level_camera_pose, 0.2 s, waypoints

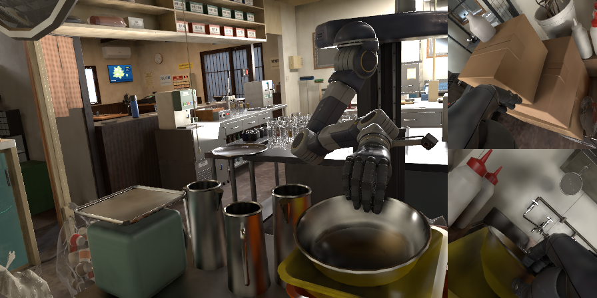R 250 251 599, -30 83 -46, -36 -55 -75, 0, tips 18 44 121, 21 58 125, 4 54 123, -13 57 121, -27 64 109. L 613 16 743, 0 100 0, -18 0 98, 96, tips 15 12 123, 21 -106 124, 4 -106 125, -13 -107 122, -28 -104 102. Camera 482, -2 19 98, 100 9 0
R562563400470583454464445425000t500500500i500500500m500500500r500500500l500500500 L653504436500600500482500598096t500500500i500500500m500500500r500500500l500500500

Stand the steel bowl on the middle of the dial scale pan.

R562555400463577448466437430000t500518491i498483493m500498499r500498499l499498500
